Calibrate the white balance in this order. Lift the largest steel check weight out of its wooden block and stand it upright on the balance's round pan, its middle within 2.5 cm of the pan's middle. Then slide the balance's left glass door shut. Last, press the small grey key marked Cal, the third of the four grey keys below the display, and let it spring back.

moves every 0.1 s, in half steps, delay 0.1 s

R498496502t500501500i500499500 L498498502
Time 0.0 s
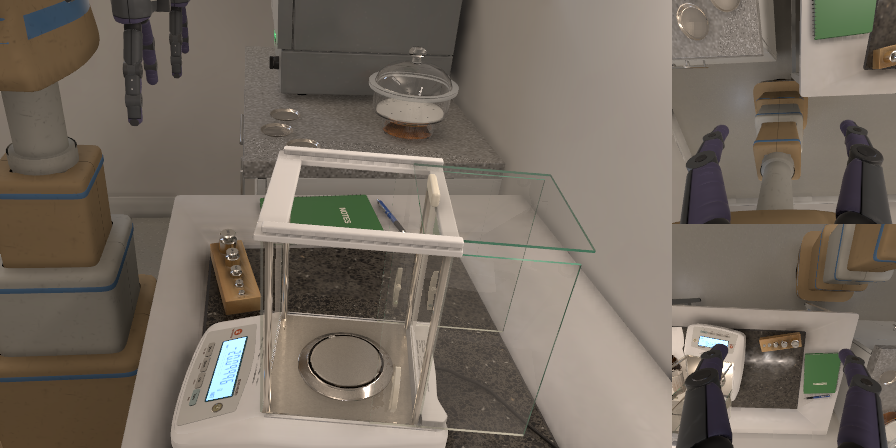C531 R442572438500600500488500599126t500426646i500574647e403484403 L435584520500600500512500401126t500575646i500426647e426506572

R504500501503500496500t500512500i500488500
R514508498506500489500
R529514495509500481500t500511499i500489499
R542518493513500474500t500507499i500490499
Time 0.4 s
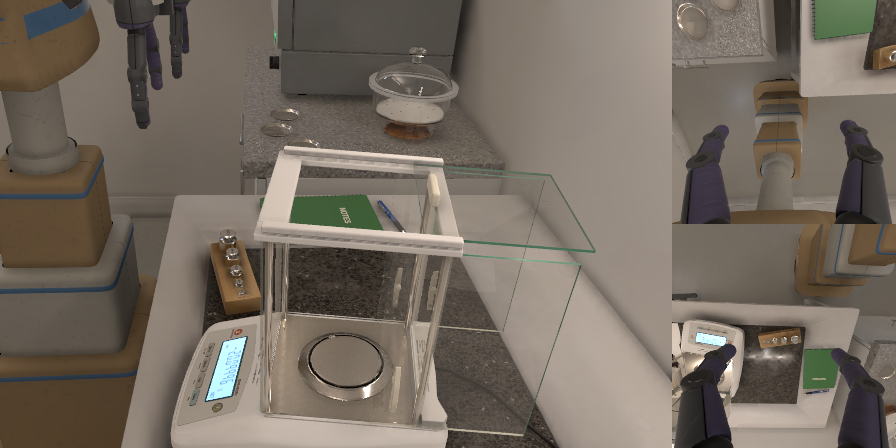C531 R445573437505600503488497599109t500437646i500563647e402486401 L435584520500600500512500401126t500575646i500426647e426506571

R548520492515502470500t500506500i500489500
R550522492516504468500t500505500i500488500
R552522493514506466500t500506500i500488500
R550522492512508466500t500507500i500488500
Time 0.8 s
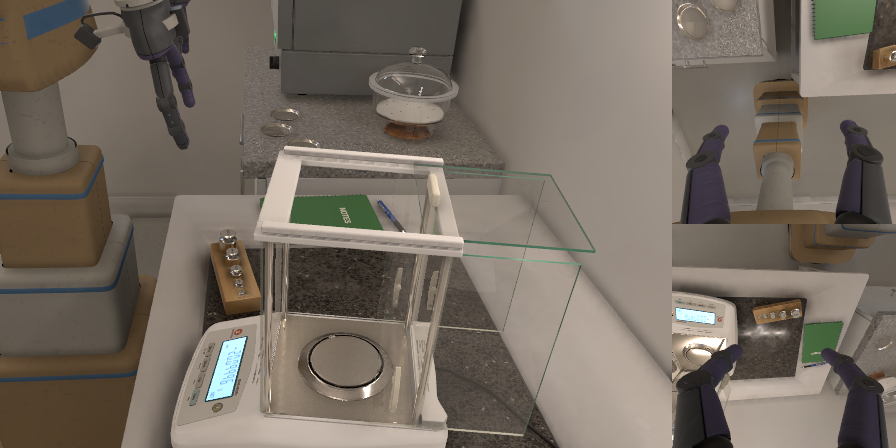C531 R458579435529594515488488599087t500445646i500548647e398501389 L435584520500600500512500401126t500575646i500426647e426506572

R550522492512508466500t500508500i500488500
R550522492512510466500t500508500i500488500
R546522492510514465500t500508500i500489500
R544524493510516467500t500508500i500495500
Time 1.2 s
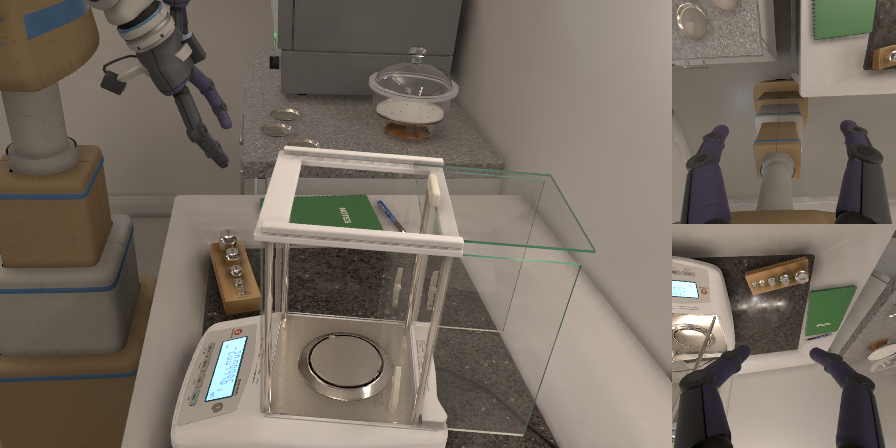C531 R470585433552583520492481598064t500455646i500535647e395519382 L435584520500600500512500401126t500575646i500426647e426506572

R541526497508518467500t500508500i500496500
R537528498505522468500t500511500
R530532501505526472500t500504500i500491499e492566501
R524538502504528474500t500515497i500475493e493580507
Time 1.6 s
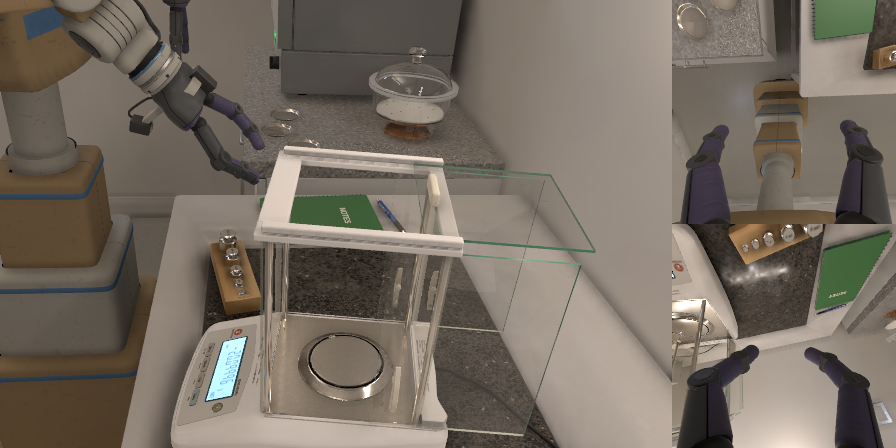C531 R478590432569571516501478597051t500464646i500532647e393533380 L435584520500600500512500401126t500575646i500426647e426506572

R515544509502532478500t500505499i500493499
R505552517499534484500t500502500i500507501
R488556533495534491500 L495498503
R472560546492534499500t500497501e525616565
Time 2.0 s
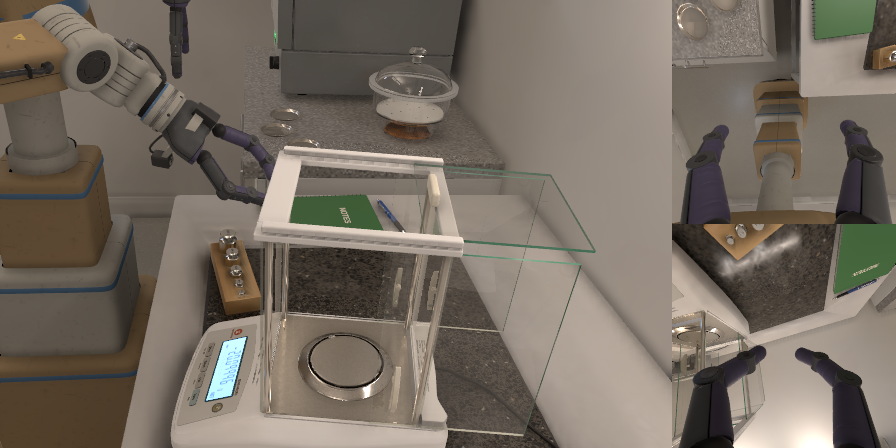C531 R481601434580561499520476595037t500470645i500524646e393555384 L435584520500600500512500401126t500575646i500426647e426506572

R457556560489530506500e519616578
R444550566487526514500e506618594
R434542564486520520500
R435530562484514520500
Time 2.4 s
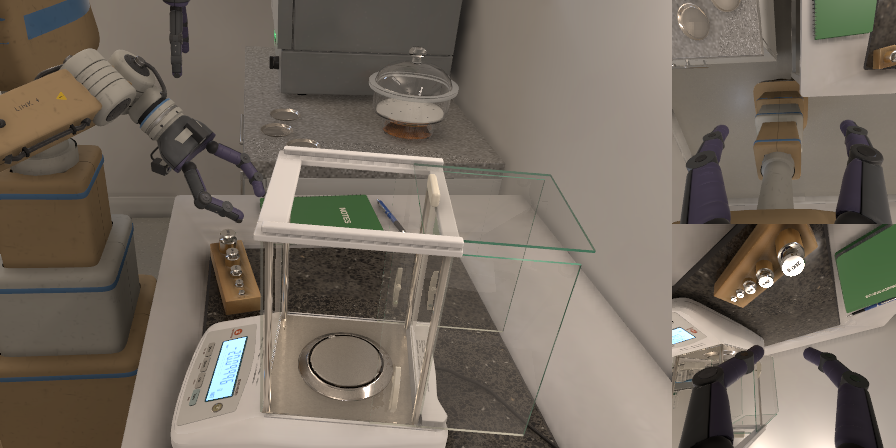C531 R471614445572565478540485590046t500468646i500531646e395581400 L435584520500600500512500401126t500575646i500426647e426506572

R447518550485510516500
R459510538490506512500
R474504522494502509500
R486500510
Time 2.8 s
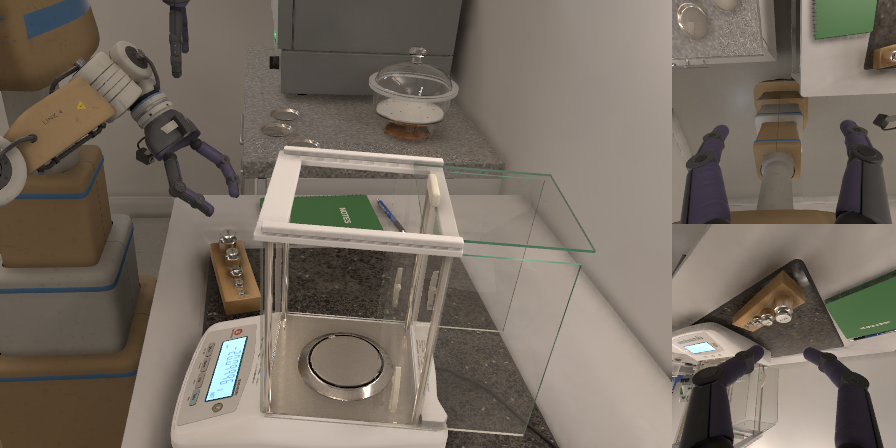C531 R461618454564571469546498589046t500468646i500531646e395593416 L435584520500600500512500401126t500575646i500426647e426506571

hold
L498498502
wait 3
R497496504
hold
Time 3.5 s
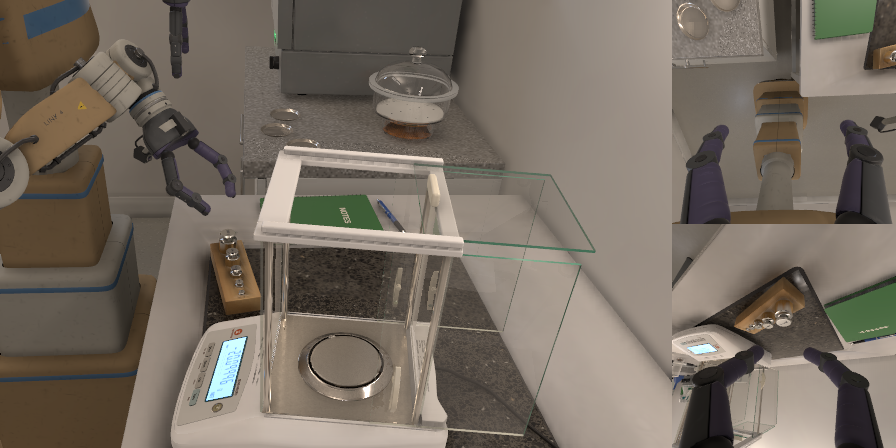C531 R460618455563571468547499588046t500468646i500531646e395594418 L435584520500600500512500401126t500575646i500426647e426506571

hold
R498498502
R503510496498500500500
R512526492498502500500
R516540489498502500500
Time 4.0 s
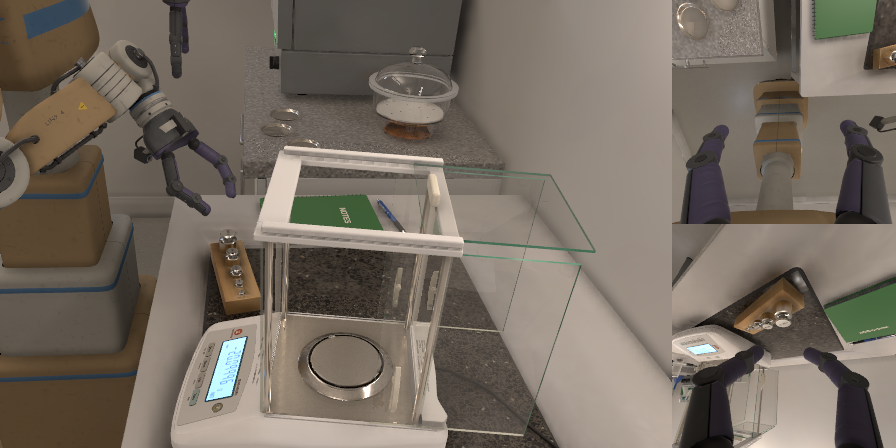C531 R460619455563571468547499588046t500468646i500531646e395594418 L435584520500600500512500401126t500575646i500426647e426506571

R518548489498502500500
R511550494
R502546498
R496536501
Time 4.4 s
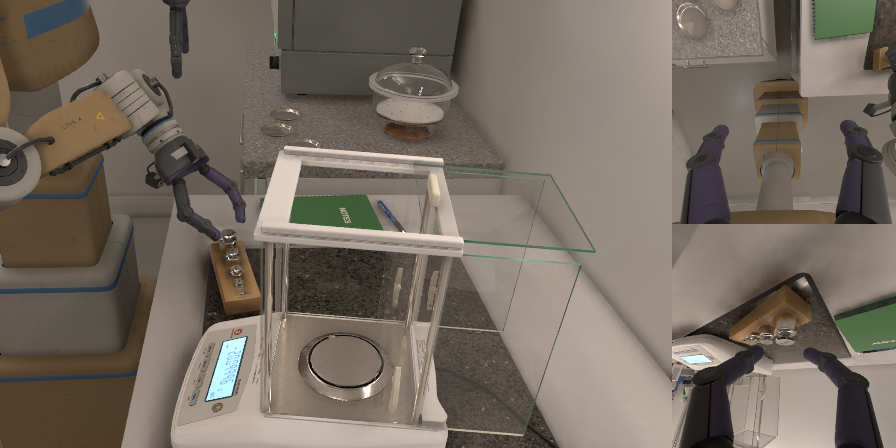C531 R464629452563570466548500588046t500468646i500531646e401590415 L435584520500600500512500401126t500575646i500426647e426506571

R495524503
R498510502
hold
hold
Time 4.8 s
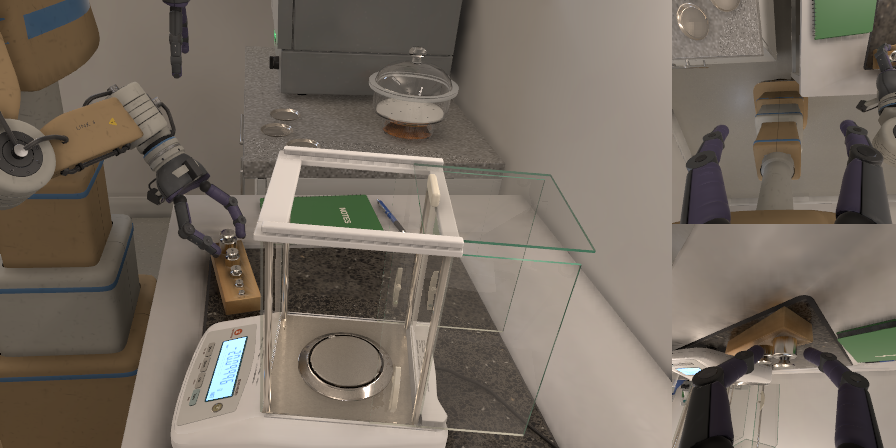C531 R464636452563570466548500588046t500468646i500531646e405588414 L435584520500600500512500401126t500575646i500426647e426506571

hold
R500500502t500505500i500495500
R500502500
hold
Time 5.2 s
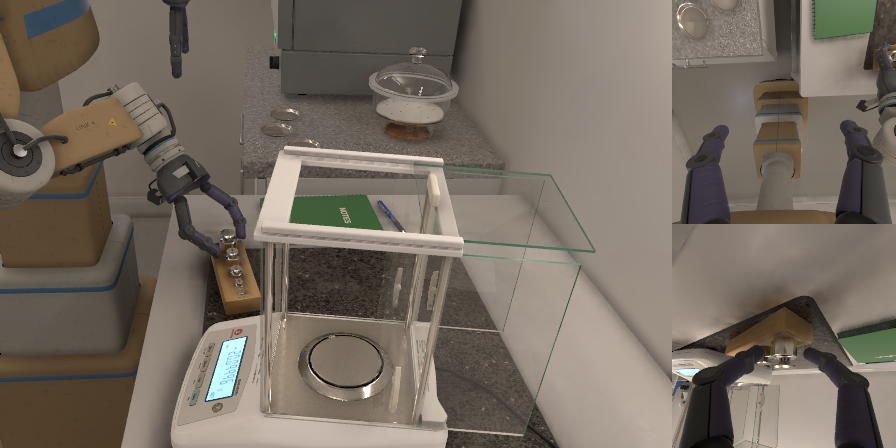C531 R464636452562570466548500588045t500469646i500530646e405588414 L435584520500600500512500401126t500575646i500426647e426506571

R498500500t500504500i500496500
Rt500504500i500496500
Rt500504500i500496500
R498496502t500504500i500496500
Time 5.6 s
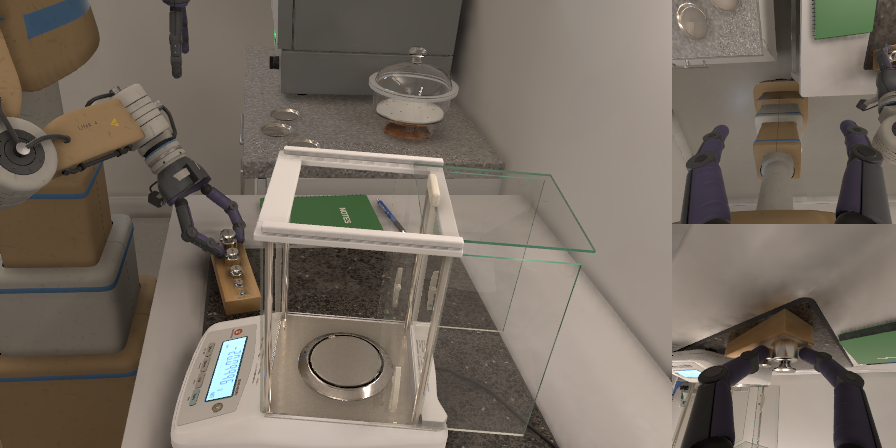C531 R464637452562570466548500588032t500476646i500524646e405587414 L435584520500600500512500401126t500575646i500426647e426506571

Rt500504500i500496500
Rt500504500i500496500
Rt500504500i500501500
Rt500501500i500499500
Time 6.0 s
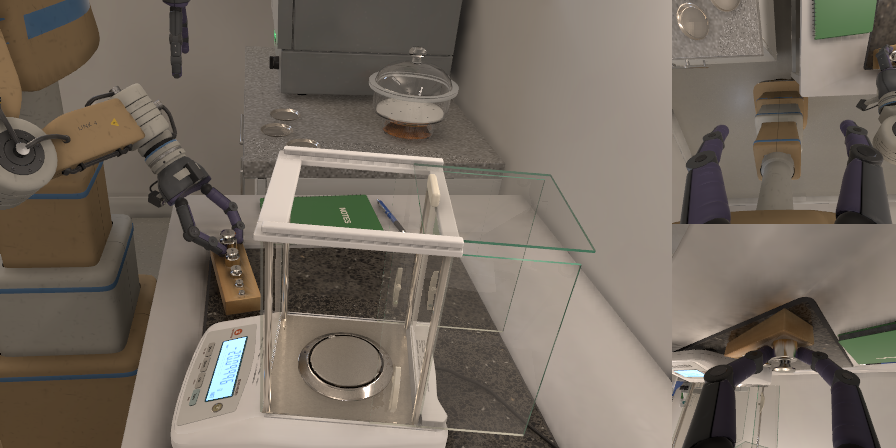C531 R464636452562570466548500588025t500481646i500522647e405588414 L435584520500600500512500401126t500575646i500426647e426506571

Rt500506498i500489497
Rt500511495i500479492
Rt500515494i500475490
Rt500515494
Rt500516494
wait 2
R497476504t500515494
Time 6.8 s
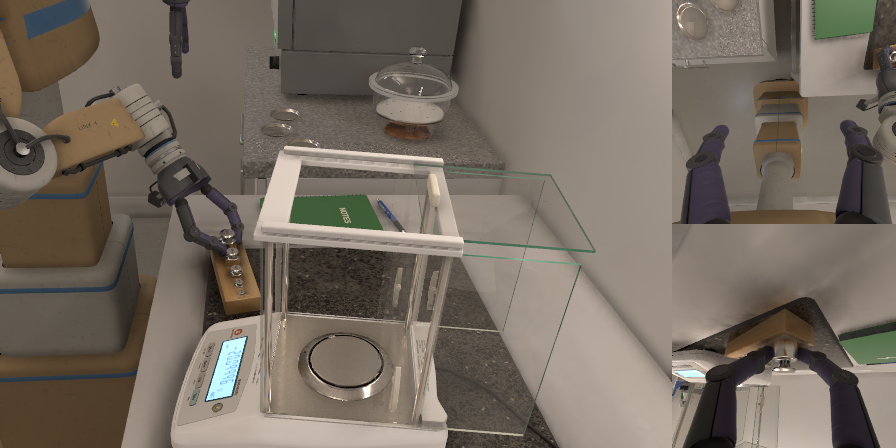C531 R464637452562570466548500588021t500482645i500519646e405588414 L435584520500600500512500401126t500575646i500426647e426506571

R499454504
R502442498498502500500
R512438492496502501500
R533440475491504507500
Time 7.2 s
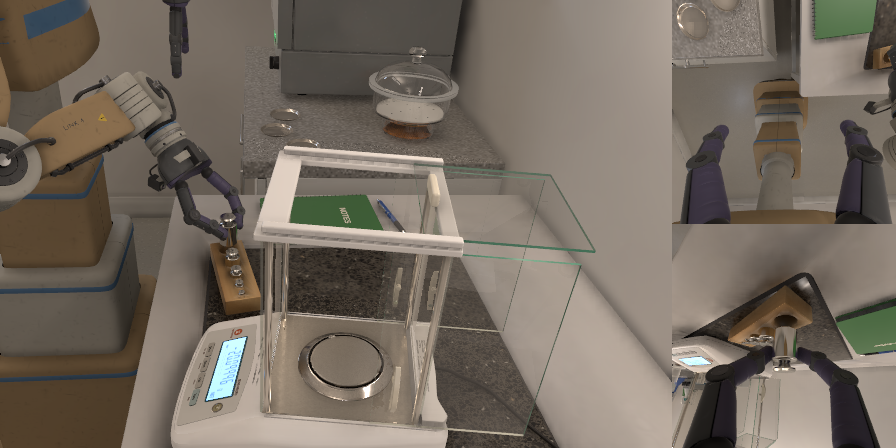C531 R465628451561571465548501588021t500482645i500519646e400591415 L435584520500600500512500401126t500575646i500426647e426506572

R552444458486508512500
R564456448483510515500
R571466441483512517500
R573474437485512518500
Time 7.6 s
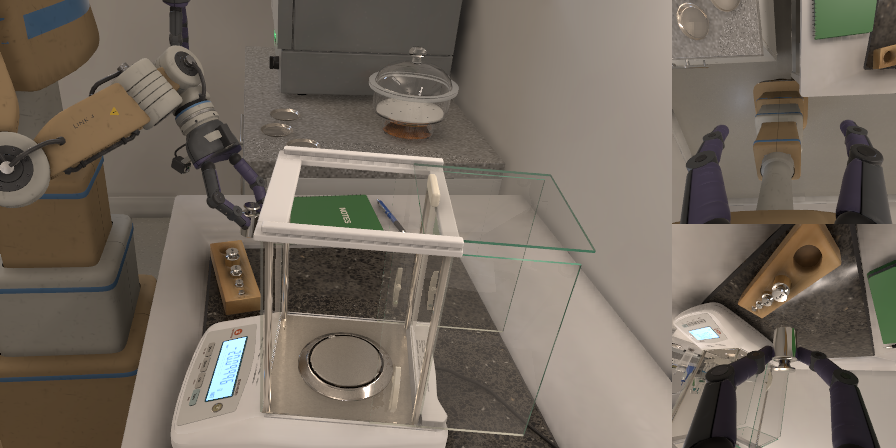C531 R477618441551573455553515584021t500482645i500519646e401595423 L435584520500600500512500401126t500575646i500426647e426506571

R574476435485512518500
R572478433484512520500
R571478431486512522500
R562480431488512522500
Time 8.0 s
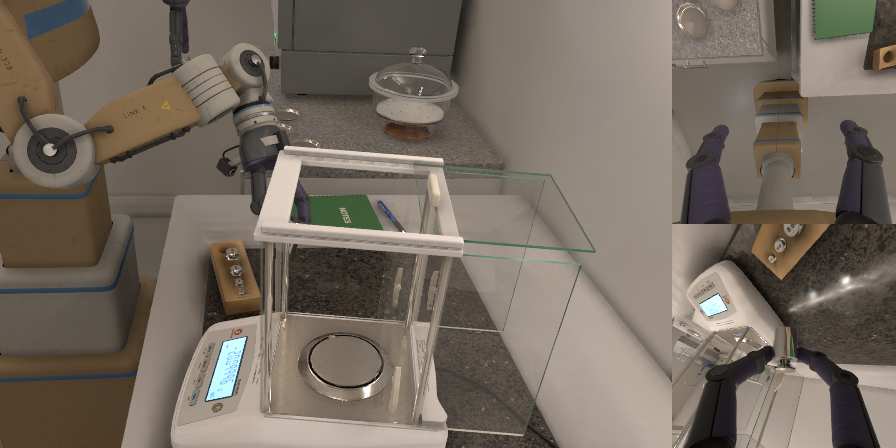C531 R493615426535575443557532576021t500482645i500519646e415589427 L435584520500600500512500401126t500575646i500426647e426506571

R554482432488512520500
R542486442489510514500
R528488456492508511500
R512488476
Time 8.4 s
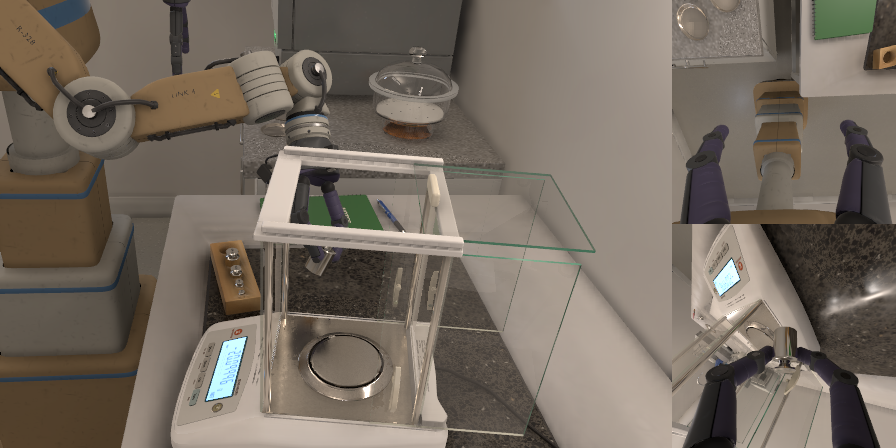C531 R504613412517574435557546568021t500482645i500519646e431575428 L435584520500600500512500401126t500575646i500426647e426506572

R501490492
hold
hold
hold
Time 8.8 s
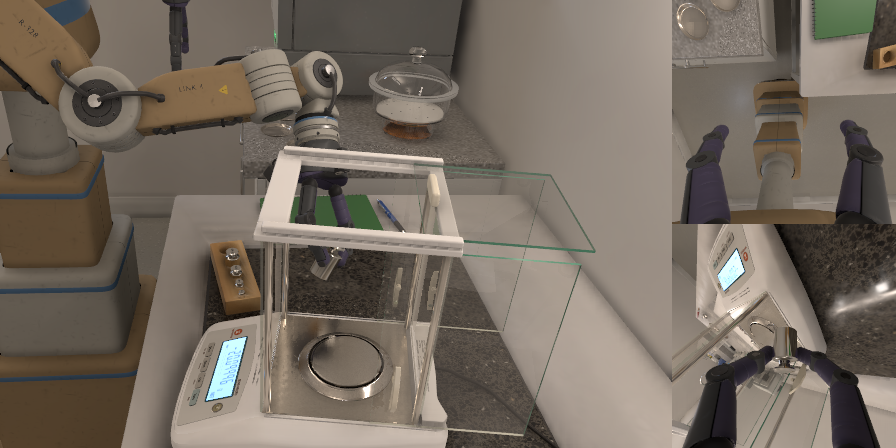C531 R505612410517574435557547567021t500482645i500519646e432574428 L435584520500600500512500401126t500575646i500426647e426506572

hold
hold
R495494503
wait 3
R503496482500502502500
R508496463
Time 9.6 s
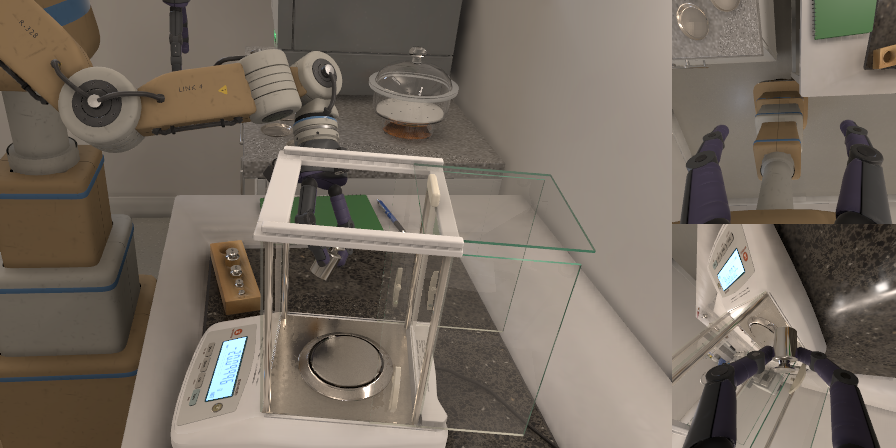C531 R505612409516574434557547567021t500482645i500519646e432573427 L435584520500600500512500401126t500575646i500426647e426506572

R508498451499504504500
R505498446497506504500
R503498444495508503500
R500498441496510501500
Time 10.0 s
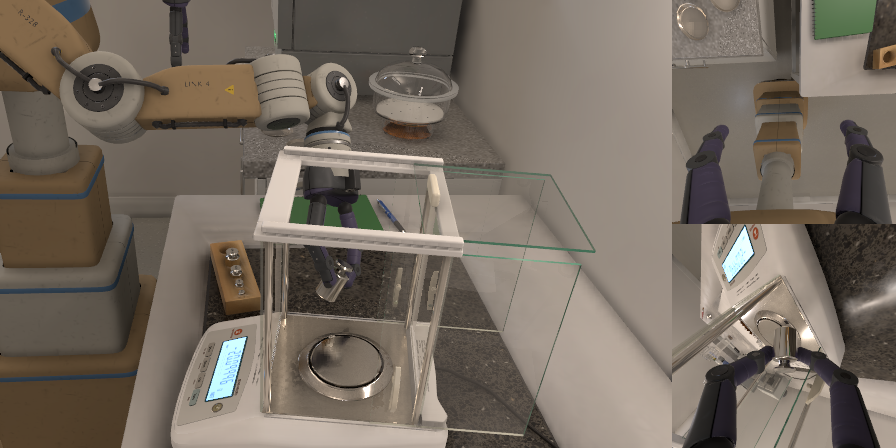C531 R507613399512573433558549564021t500482645i500519646e434569425 L435584520500600500512500401126t500575646i500426647e426506572

R496498442494514497500
R494498442493516493500
R497498449494518487500
R498498461495520481500
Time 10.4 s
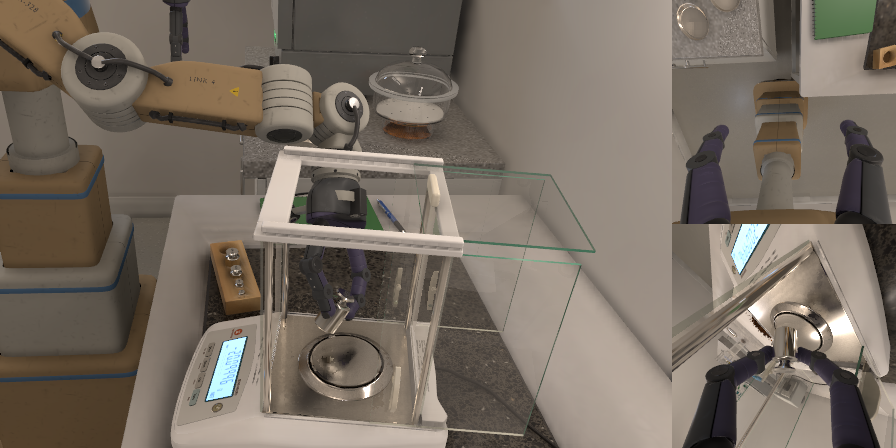C531 R507614384506570429568549554021t500482645i500519646e437563422 L435584520500600500512500401126t500575646i500426647e426506572

R501496472494520477500
R503496484496518475500
R502496490499516471500
R501494496501514472500
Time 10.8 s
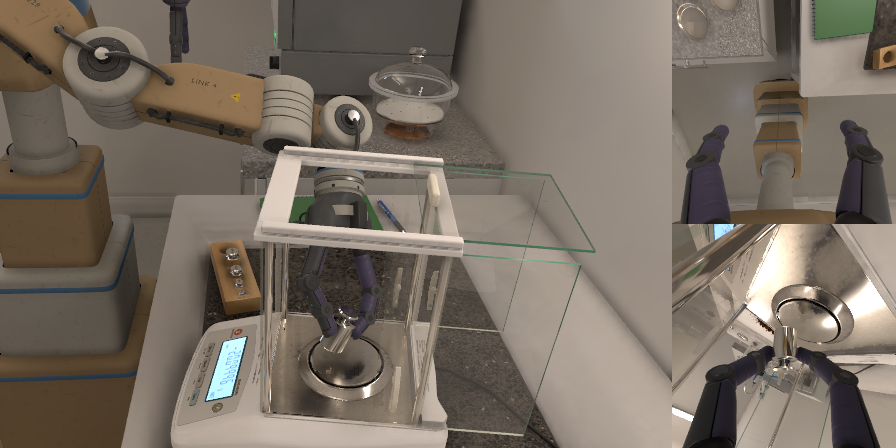C531 R508614379507567426581539543021t500482645i500519646e437562422 L435584520500600500512500401126t500575646i500426647e426506572

R500494500503514472500
R502494502505514472500
R499498504506514475500
R499498504508514477500
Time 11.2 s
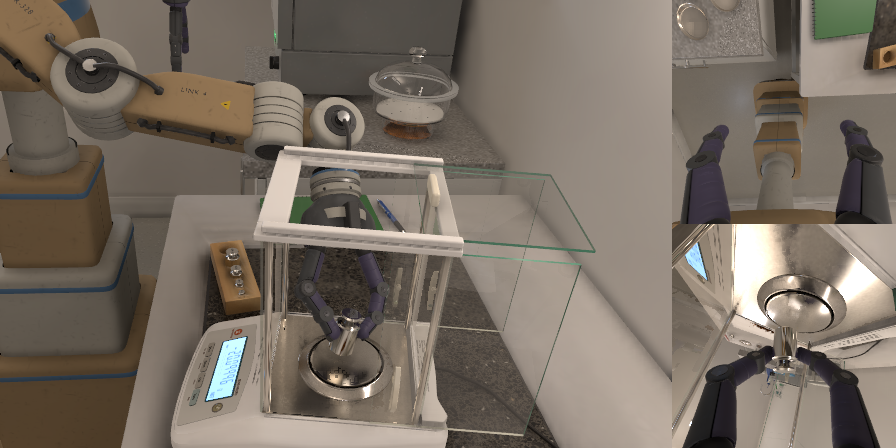C531 R510614379513567427593518534021t500482645i500519646e434565419 L435584520500600500512500401126t500575646i500426647e426506572

R499500506510516477500
R498504510512516478500
R496510510509512485500
R495514505503508492500
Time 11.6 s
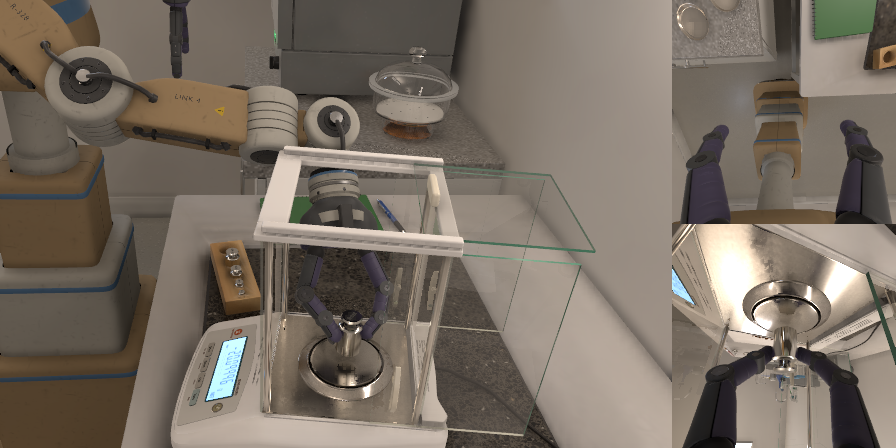C531 R510616380516570431597502524021t500482645i500519646e433567419 L435584520500600500512500401126t500575646i500426647e426506572

R495508503
hold
hold
hold
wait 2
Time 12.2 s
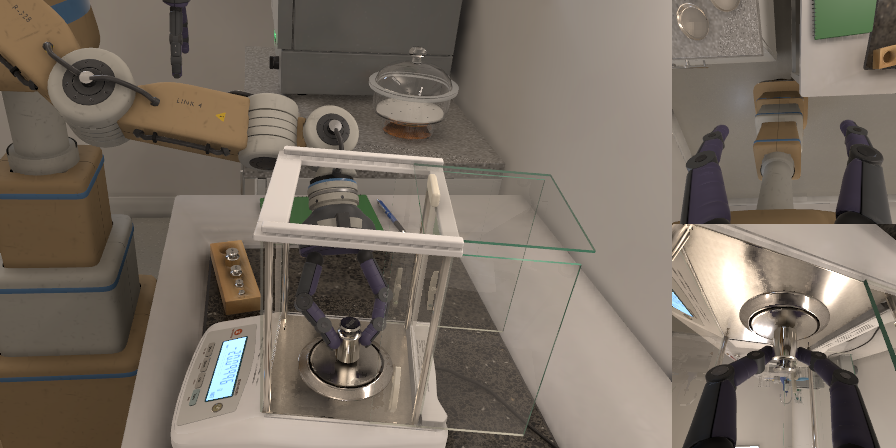C531 R510618380515570431598500522021t500482645i500519646e433568420 L435584520500600500512500401126t500575646i500426647e426506572

hold
R493498503
R493500503
R495502503
R495502503
R495500503
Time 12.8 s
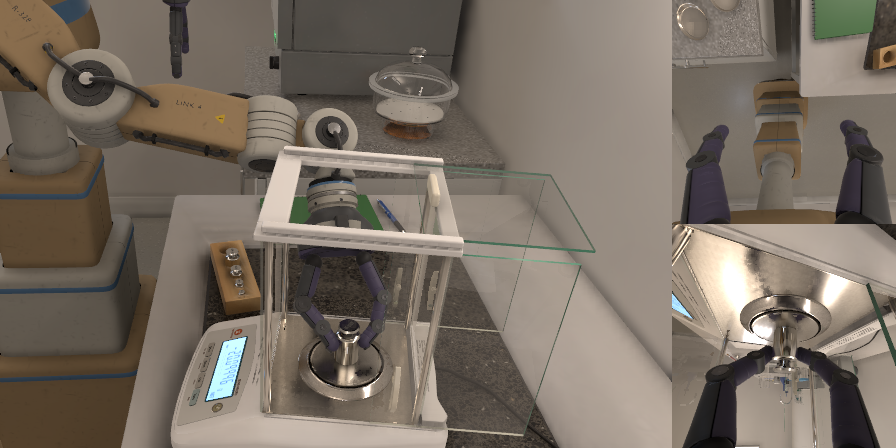C531 R510620380515570431598500522021t500482645i500519646e433568420 L435584520500600500512500401126t500575646i500426647e426506572

R495494503
hold
hold
R496494501
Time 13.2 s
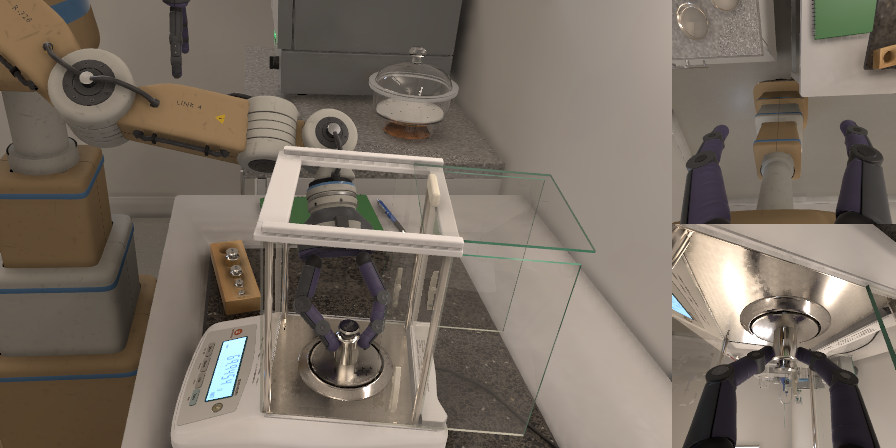C531 R510620380515570431598500522021t500482645i500519646e433568420 L435584520500600500512500401126t500575646i500426647e426506572

hold
hold
Rt500509496i500486495
Rt500502499i500497499
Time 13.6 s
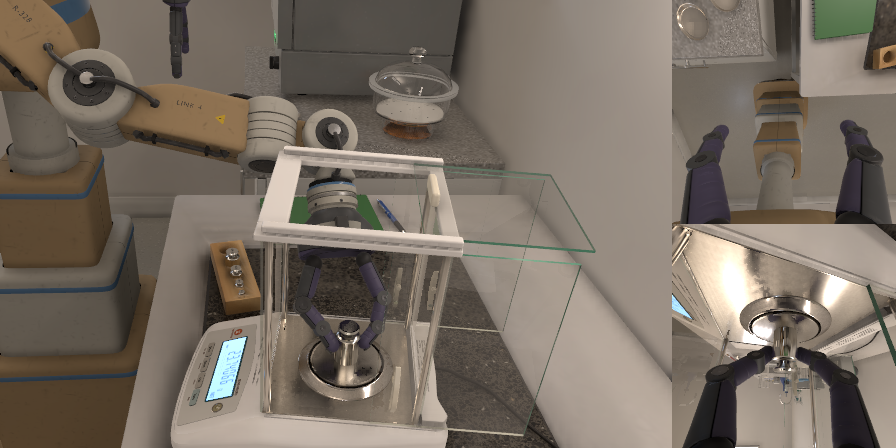C531 R510620380515570431598500522021t500482645i500519646e433568420 L435584520500600500512500401126t500575646i500426647e426506572

Rt500498500i500502500
Rt500497500i500504500
Rt500493500i500507500
Rt500492500i500507500
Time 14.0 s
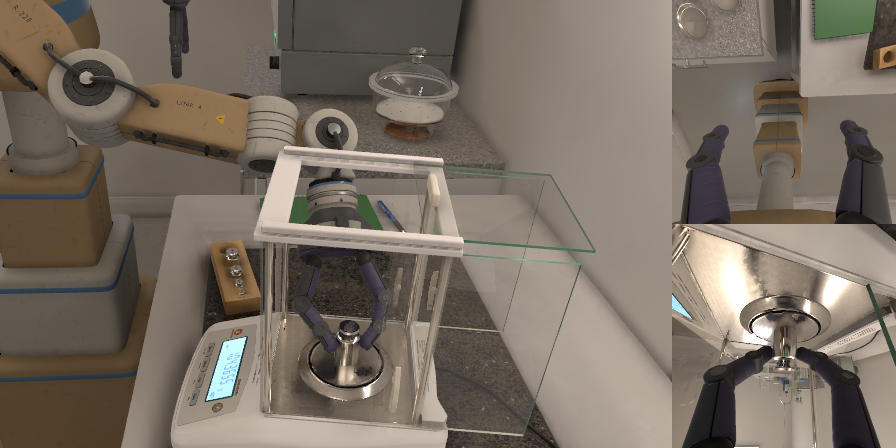C531 R510619380516570431598500522027t500479645i500522646e433568420 L435584520500600500512500401126t500575646i500426647e426506572

Rt500494500i500504500
hold
hold
hold
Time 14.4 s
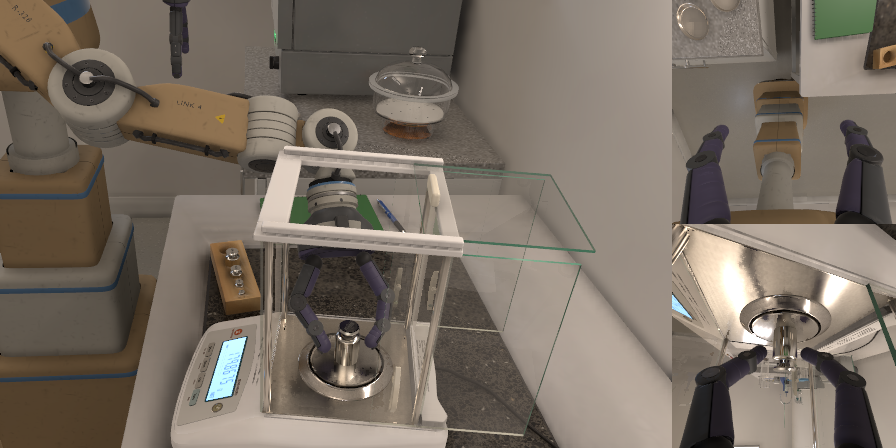C531 R510619380515570431598500522039t500472646i500527646e433568420 L435584520500600500512500401126t500575646i500426647e426506572

hold
hold
R495496503
hold
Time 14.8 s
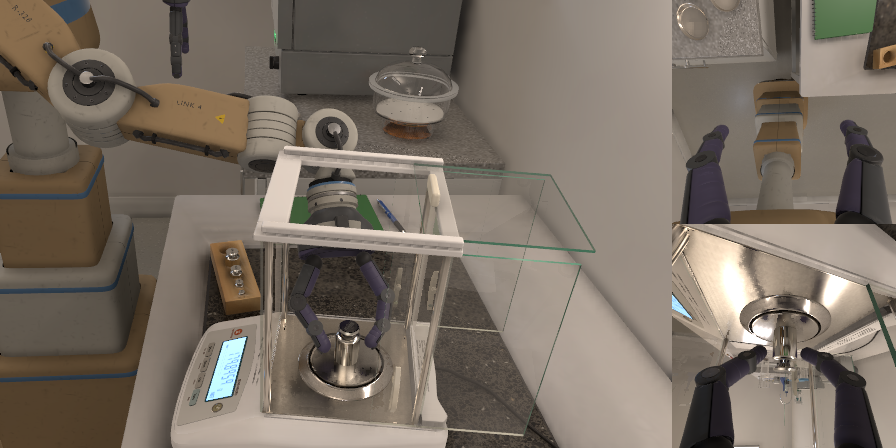C531 R510619380515570431598500522039t500472645i500527646e433568420 L435584520500600500512500401126t500575646i500426647e426506572

hold
R494484501495492503500
R496472497491486507500
R498466489486482510500
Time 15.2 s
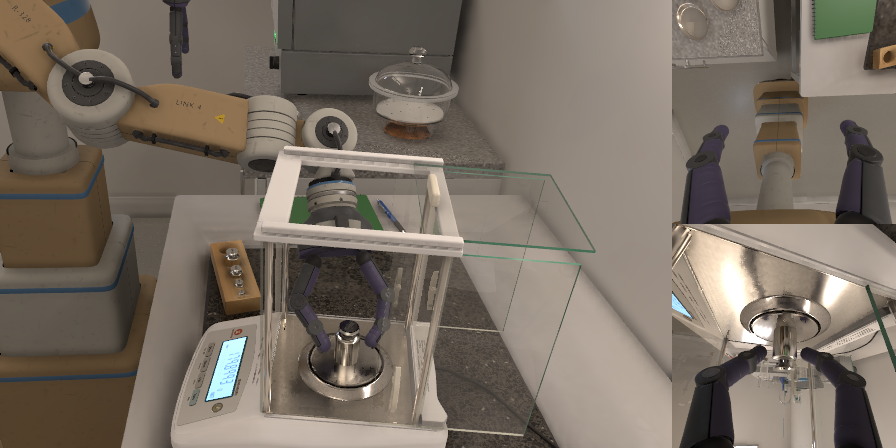C531 R510619380516570430597501524039t500472645i500527646e432568420 L435584520500600500512500401126t500575646i500426647e426506572

R500466488484482513500
R497466491483482517500
R497470495484482522500
R494474499488486524500
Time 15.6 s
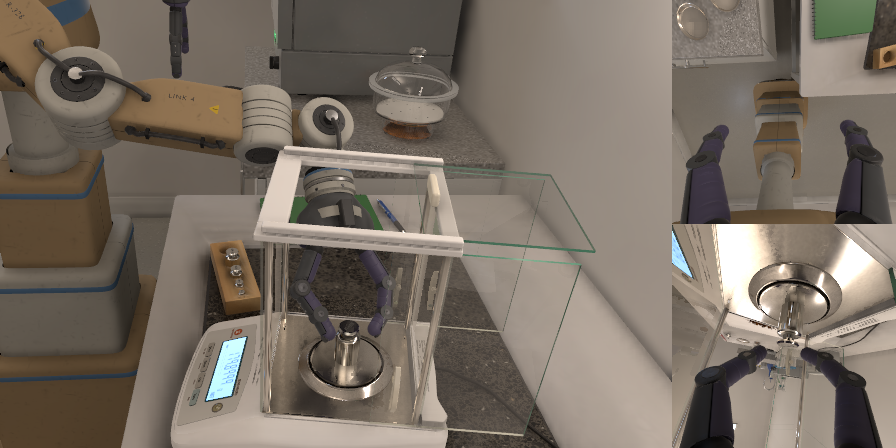C531 R510611378519563425591517538039t500472645i500527646e431565416 L435584520500600500512500401126t500575646i500426647e426506572

R491476503491488527500
R488478508493488529500
R486482512495488530500
R483486515499490530500
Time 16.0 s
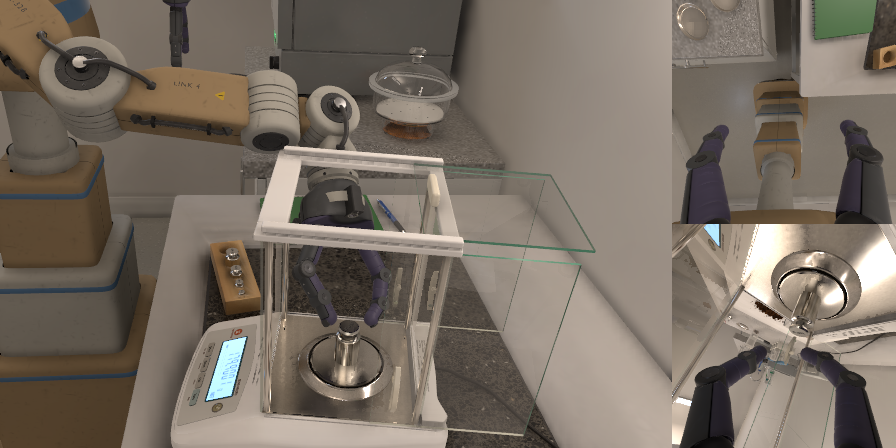C531 R509608378515561422583535544039t500472645i500527646e433563416 L435584520500600500512500401126t500575646i500426647e426506572

R482488521503492531500
R482492532507492528500
R485494542513494520500
R491496551517498509500
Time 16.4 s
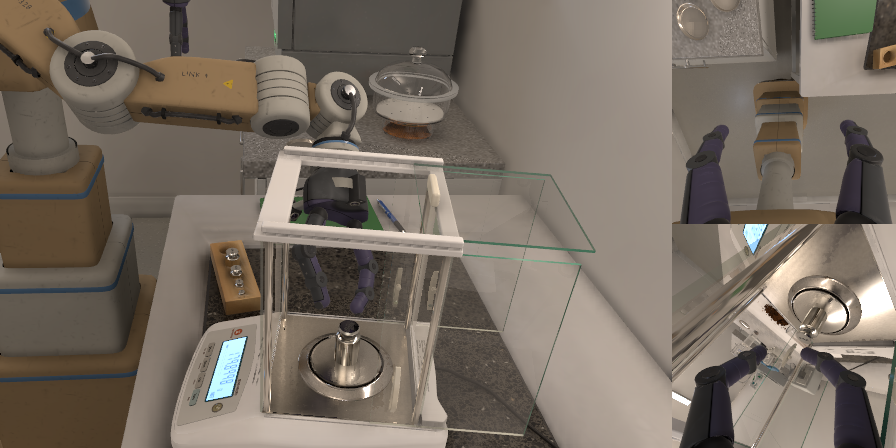C531 R506606383506566425569551551039t500472645i500527646e436563420 L435584520500600500512500401126t500575646i500426647e426506572

R499498557516504499500
R504500558518510491500
R509502554517514483500
R512504549516516478500
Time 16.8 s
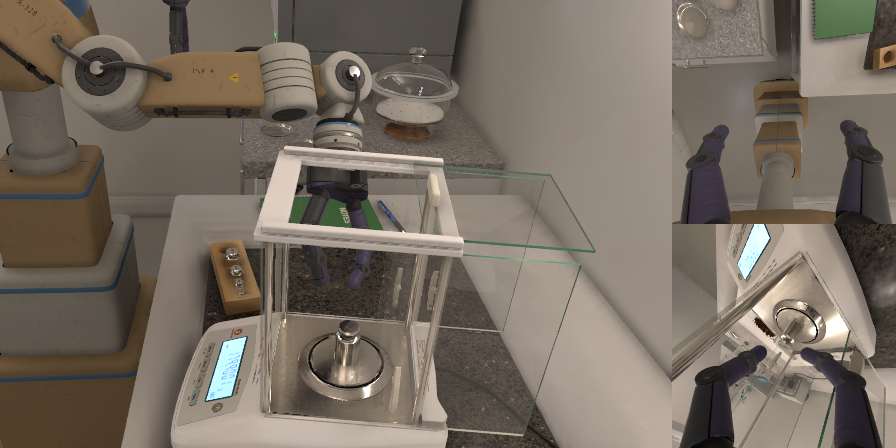C531 R507607395506575434572543555039t500472645i500527646e437565425 L435584520500600500512500401126t500575646i500426647e426506572

R513504543514518478500
R512504537512518478500
R511504532512518478500
R511506528512520476500
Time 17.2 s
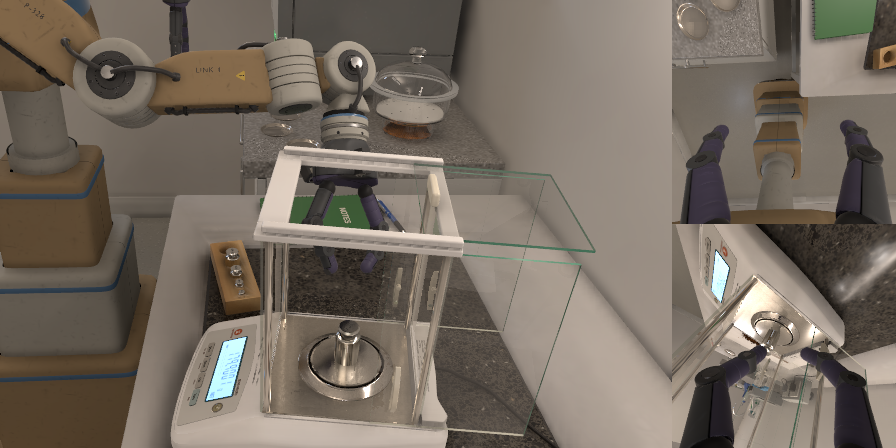C531 R510609403509580440583527549039t500472645i500527646e438566428 L435584520500600500512500401126t500575646i500426647e426506572

R512506526512522476500
R512506522510524475500
R513506520510524475500
R515504519510524477500
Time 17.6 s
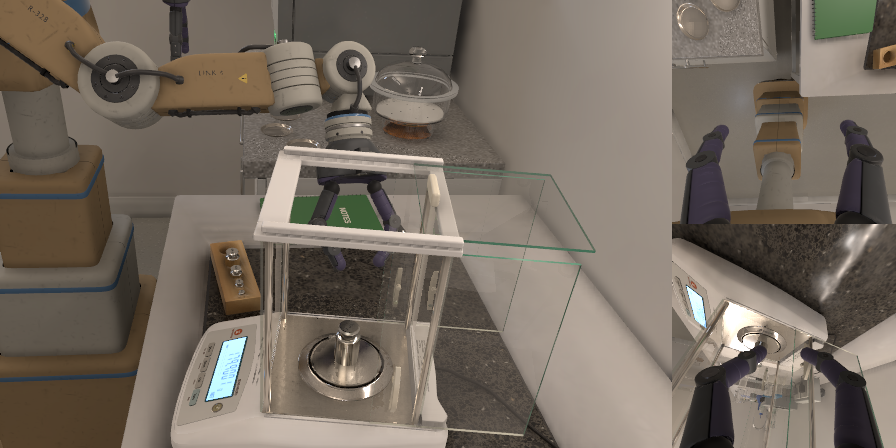C531 R514611408514583446593507536039t500472645i500527646e438567431 L435584520500600500512500401126t500575646i500426647e426506572

R516504515510522477500
R514506511510524477500
R515508509510524477500
R515506505508524477500
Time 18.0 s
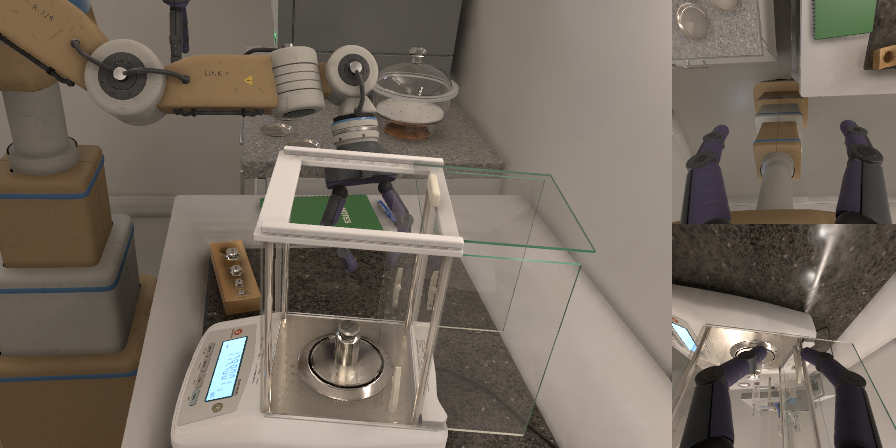C531 R518613411519584449598489518039t500472645i500527646e439567433 L435584520500600500512500401126t500575646i500426647e426506571

R514504500508524479500
R514504490507524481500
R510502479507520483500
R503500470504510489500
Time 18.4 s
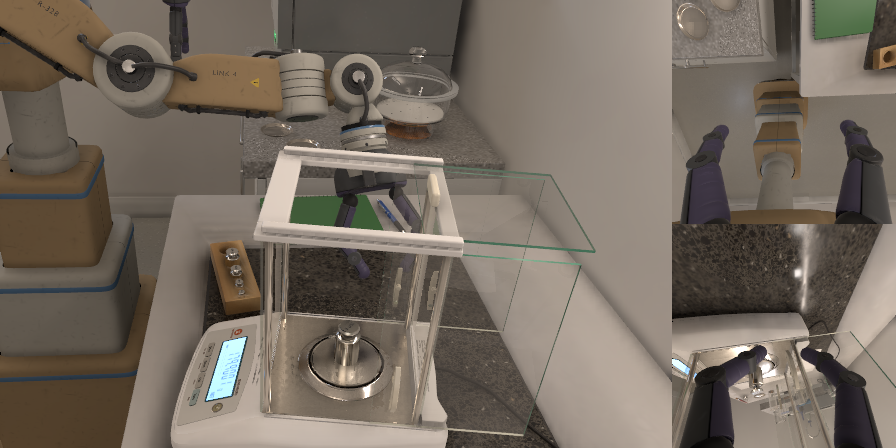C531 R523616410522584450596472496039t500472645i500527646e441564436 L435584520500600500512500401126t500575646i500426647e426506571

R497498467
R493496479500500500500
R493494493500500500500
hold
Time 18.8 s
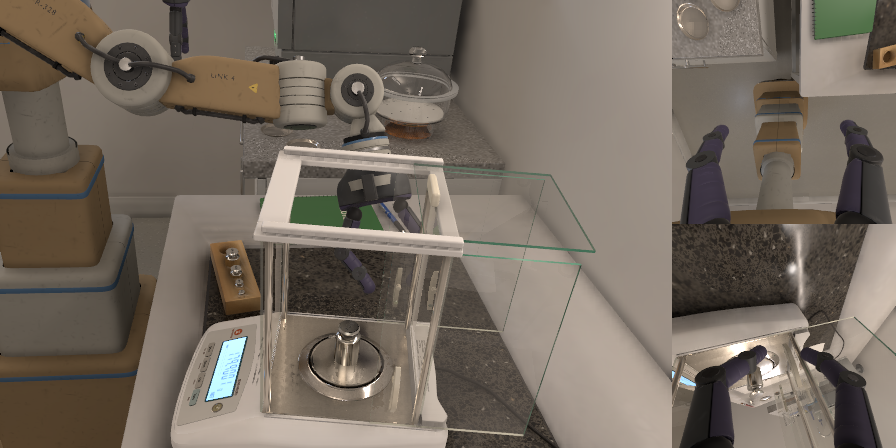C531 R523616404524584451595469493039t500472645i500527646e441564434 L435584520500600500512500401126t500575646i500426647e426506571

hold
R481496503
R467496503502500502500
R455498504504500503500
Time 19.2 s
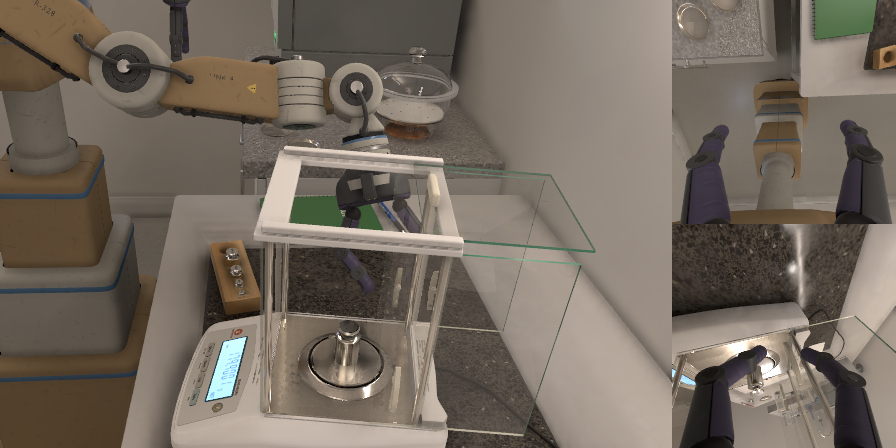C531 R521616404524584451595469493039t500472645i500527646e438568432 L435584520500600500512500401126t500575646i500426647e426506571

R444496505
R435496503i500499500
R430496504502500502500
R428496504
